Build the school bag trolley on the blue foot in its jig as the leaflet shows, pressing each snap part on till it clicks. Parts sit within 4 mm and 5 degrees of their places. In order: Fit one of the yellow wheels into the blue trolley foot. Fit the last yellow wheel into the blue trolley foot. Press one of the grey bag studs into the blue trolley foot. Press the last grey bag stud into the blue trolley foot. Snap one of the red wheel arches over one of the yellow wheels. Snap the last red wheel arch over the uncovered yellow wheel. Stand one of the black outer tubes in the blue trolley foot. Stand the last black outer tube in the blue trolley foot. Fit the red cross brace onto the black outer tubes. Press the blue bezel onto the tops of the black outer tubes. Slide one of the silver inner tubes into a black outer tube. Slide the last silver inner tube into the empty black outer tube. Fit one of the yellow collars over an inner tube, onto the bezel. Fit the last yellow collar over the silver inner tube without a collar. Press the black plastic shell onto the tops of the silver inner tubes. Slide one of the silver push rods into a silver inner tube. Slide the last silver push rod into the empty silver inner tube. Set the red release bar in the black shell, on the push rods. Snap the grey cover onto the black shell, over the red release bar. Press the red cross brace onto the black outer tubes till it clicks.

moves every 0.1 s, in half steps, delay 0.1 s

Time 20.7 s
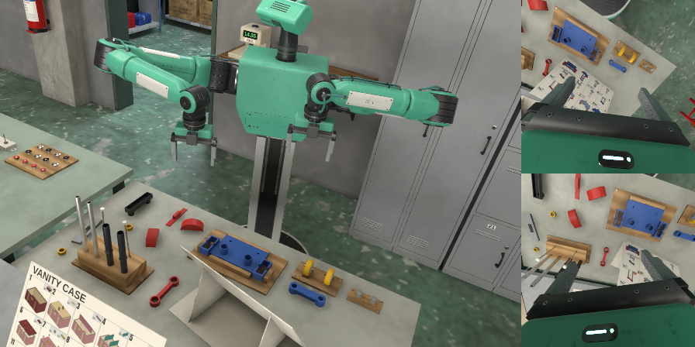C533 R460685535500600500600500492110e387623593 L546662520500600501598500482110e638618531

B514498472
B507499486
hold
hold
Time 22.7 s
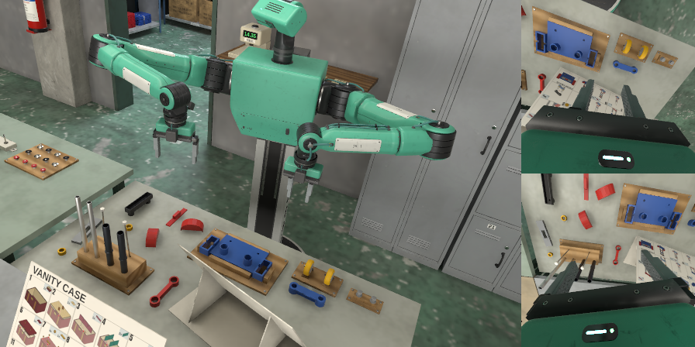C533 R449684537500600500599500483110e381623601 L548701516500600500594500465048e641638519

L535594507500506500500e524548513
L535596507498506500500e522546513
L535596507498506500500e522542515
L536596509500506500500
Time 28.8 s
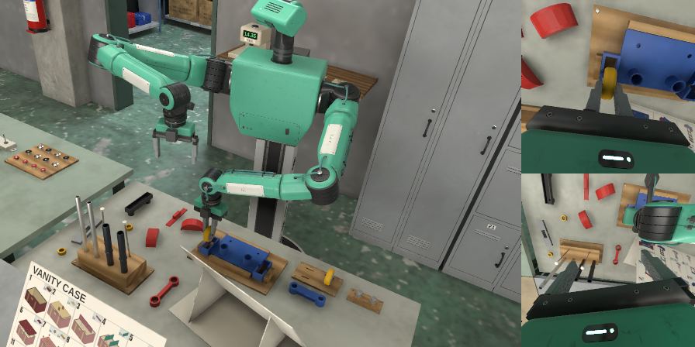C533 R449685537500600500599500483110e381623601 L477759540500600500588500453021e564681513

hold
L504500501
hold
L502498502
hold
L502504502
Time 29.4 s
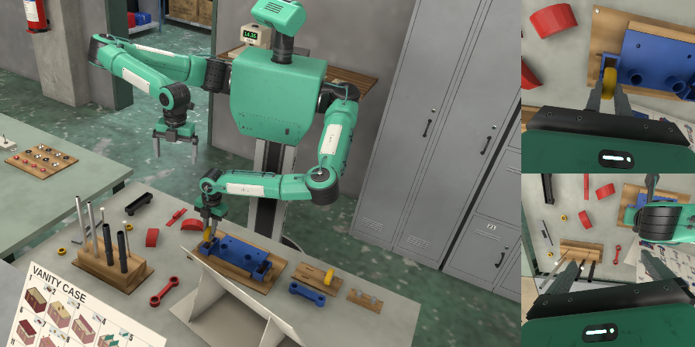C533 R449685537500600500599500483110e381623601 L477760540500600500588500453021e564681513

L505518505
L505526507
L503524504
L502526502
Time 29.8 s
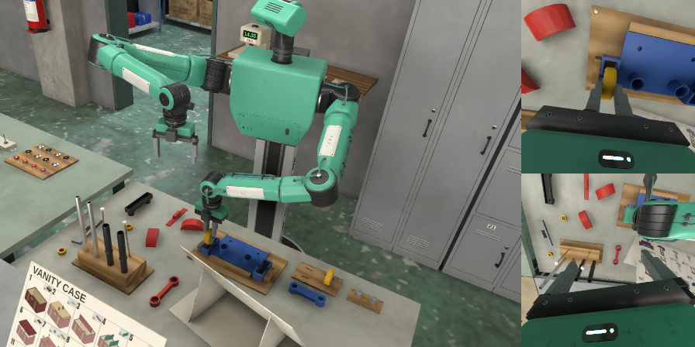C533 R449685537500600500599500483110e381623601 L478764541500600500588500453021e564683514

L502536502
L502540502e493518509
L502532502
L502520502
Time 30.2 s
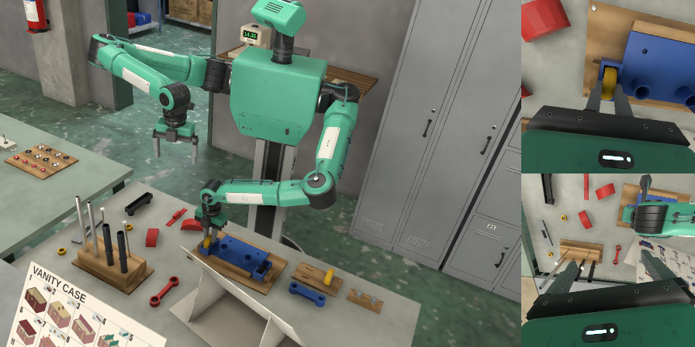C533 R449685537500600500599500483110e381623601 L478772541500600500588500453021e563687516

hold
hold
hold
L502500500500502500515
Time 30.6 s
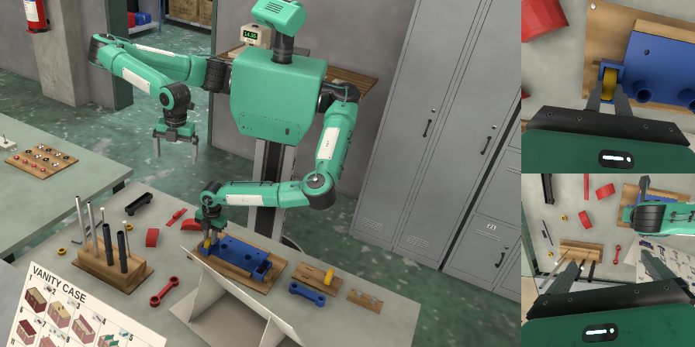C533 R449685537500600500599500483110e381623601 L478773541499600500588500453021e563688516

L504494499
L508464501
L518434498500500500512
L549434489e547458473
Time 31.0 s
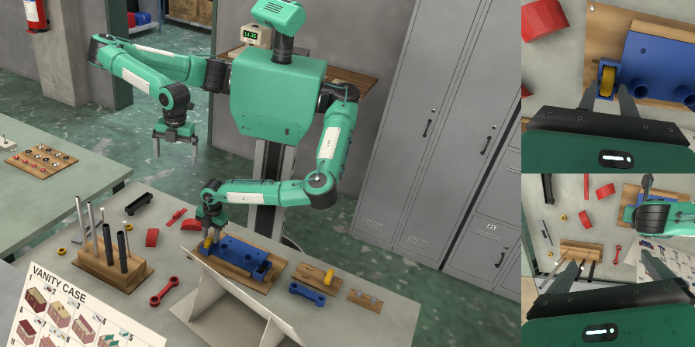C533 R448685537500600500599500483110e381623601 L479768540499600500588500453046e564687515

L582450481e577460471
L600468476e594472477
L603482474e599476482
L603492474
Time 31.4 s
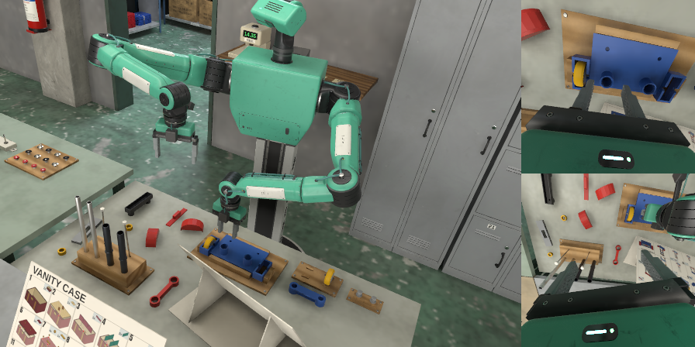C533 R449685537500600500599500483110e381623601 L496759536499600500588501453048e580678509

L604498476
L606500475
L605502473e602482510
L607504473e601476514
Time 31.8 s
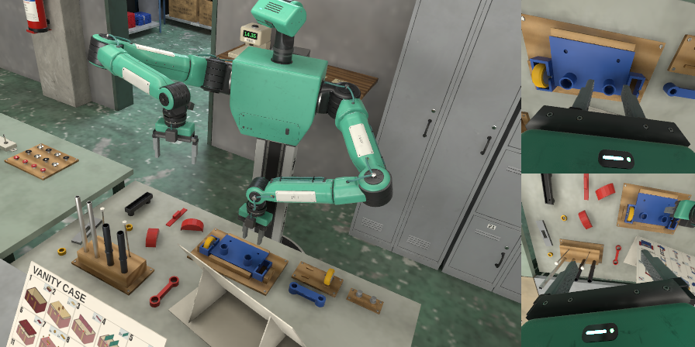C533 R448685537500600500599500483110e381623601 L519759530499600500588501452048e603675509

L605504473e598476521
L604504476
L604504476
L606506475
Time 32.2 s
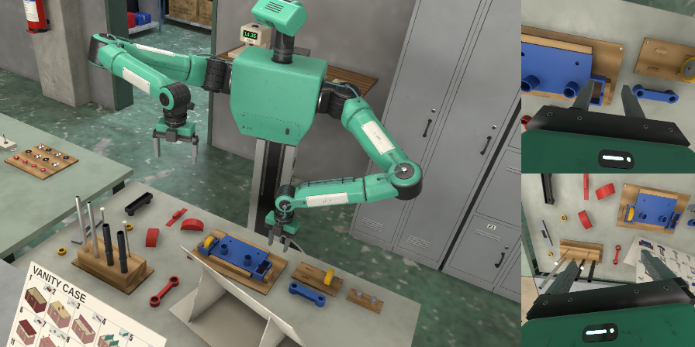C533 R449685537500600500599500483110e381623601 L542760523499600500588501452048e625670513

L606506475e587476543
L605506473
L601506474
L604506476
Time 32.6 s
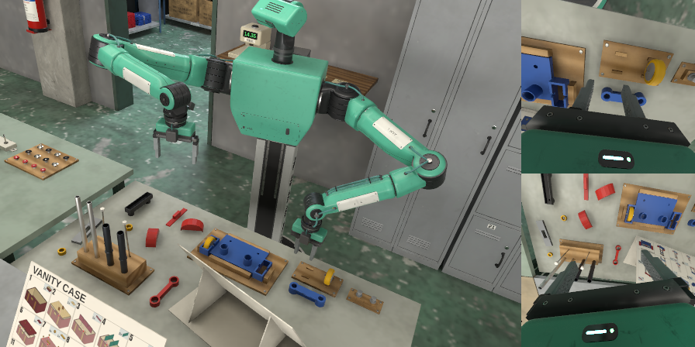C533 R449685537500600500599500483110e381623601 L565761517499600500588501452048e646665523

L600504476e566478553
L586502480e551480545
L563500485e533486532
L533498491
